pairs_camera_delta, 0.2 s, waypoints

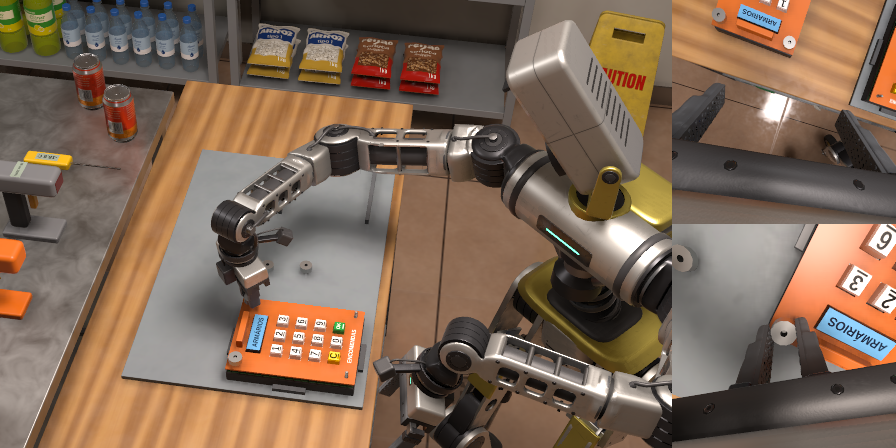R -161 133 1852, 7 66 75, 53 61 -59, 23. L 77 294 1468, -46 62 63, 3 -70 71, 110. Base. Camera 1472, 3 -71 -70

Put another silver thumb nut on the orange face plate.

R: position x=+0 y=+0 z=+0 rotation rx=-0.1 ry=-0.1 rz=+0.1 grip=-23 | base forward=+0 left=+0 turn_left=+0.0
